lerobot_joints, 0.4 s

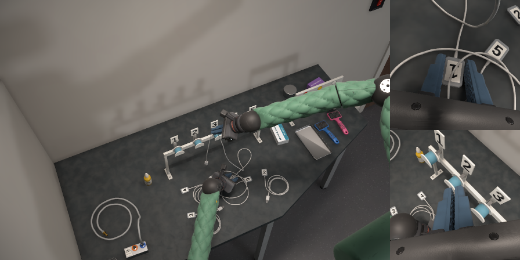R joints 109 21 -119 99 -114 27 35, 863 136 378, 49 54 -68, 85 -49 22, 3. L joints 22 25 -34 93 -120 55 -37, 803 64 15, 36 -68 -64, -88 -47 0, 27. Torso joints 815. Camera -82 525 1860, 54 -17 -82, -35 -94 -4
{"right_j1.pos": 109.3, "right_j2.pos": 20.6, "right_j3.pos": -118.9, "right_j4.pos": 99.4, "right_j5.pos": -113.7, "right_j6.pos": 27.0, "right_j7.pos": 34.6, "right_grip.pos": 2, "left_j1.pos": 22.1, "left_j2.pos": 25.1, "left_j3.pos": -33.8, "left_j4.pos": 93.4, "left_j5.pos": -119.6, "left_j6.pos": 54.6, "left_j7.pos": -36.8, "left_grip.pos": 25, "t1.pos": 815.1}

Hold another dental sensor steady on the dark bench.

{"right_j1.pos": 106.9, "right_j2.pos": 12.5, "right_j3.pos": -118.2, "right_j4.pos": 94.0, "right_j5.pos": -115.8, "right_j6.pos": 25.5, "right_j7.pos": 31.4, "right_grip.pos": 5, "left_j1.pos": 22.1, "left_j2.pos": 25.1, "left_j3.pos": -33.8, "left_j4.pos": 93.2, "left_j5.pos": -119.7, "left_j6.pos": 54.6, "left_j7.pos": -36.8, "left_grip.pos": 19, "t1.pos": 817.0}
